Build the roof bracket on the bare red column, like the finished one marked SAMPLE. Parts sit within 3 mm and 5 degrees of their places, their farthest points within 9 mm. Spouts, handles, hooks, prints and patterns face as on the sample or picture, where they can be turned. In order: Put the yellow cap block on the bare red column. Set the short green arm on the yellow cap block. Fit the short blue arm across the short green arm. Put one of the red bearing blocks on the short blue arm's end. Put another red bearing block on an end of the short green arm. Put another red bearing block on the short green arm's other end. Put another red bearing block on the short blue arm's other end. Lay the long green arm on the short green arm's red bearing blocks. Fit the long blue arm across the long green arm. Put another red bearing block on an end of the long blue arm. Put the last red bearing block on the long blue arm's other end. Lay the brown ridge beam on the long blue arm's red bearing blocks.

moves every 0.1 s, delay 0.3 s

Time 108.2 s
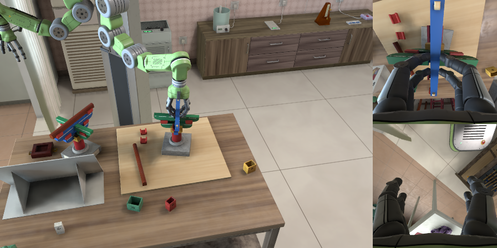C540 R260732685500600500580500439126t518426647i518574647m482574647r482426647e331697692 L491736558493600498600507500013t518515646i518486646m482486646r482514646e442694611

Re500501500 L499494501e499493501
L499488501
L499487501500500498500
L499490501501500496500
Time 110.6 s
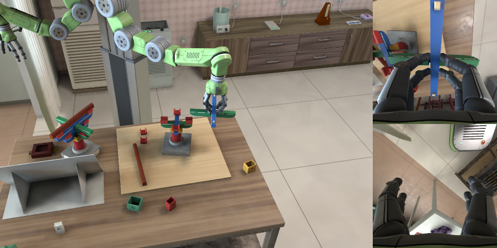C540 R260732685500600500580500439126t518426647i518574647m482574647r482426647e331697692 L534731559495600499600505493013t518515646i518486646m482486646r482514646e470679600

L498541500i501525487m501526486r501475488
L496541500i501525487m501526486r501475488
L496541501i501525487m501526486r501475488
L495541501i501525487m501526486r501475488
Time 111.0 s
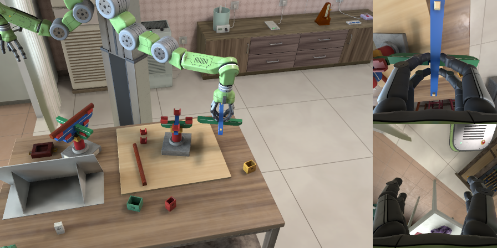C540 R260732685500600500580500439126t518426647i518574647m482574647r482426647e331697692 L540745559495600499599505491013t518515646i518486646m482486646r482514646e477679599

L493538501i501525487m501526486r501475488
L491535501i501525487m501526486r501475488
L491526501i501525487m501526487r501475488
L492517501i501525487m501526487r501475488
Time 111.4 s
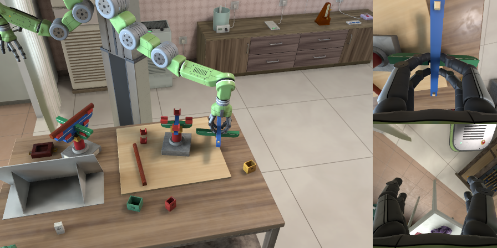C540 R260732685500600500580500439126t518426647i518574647m482574647r482426647e331697692 L539763559495600499600505491013t518515646i518486646m482486646r482514646e477685599

L494511501i501525487m501526486r501475488
L495509501i501525487m501526486r501475488
L497505501i501525487m501526487r501475488
L499502501i501525487m501526487r501475488
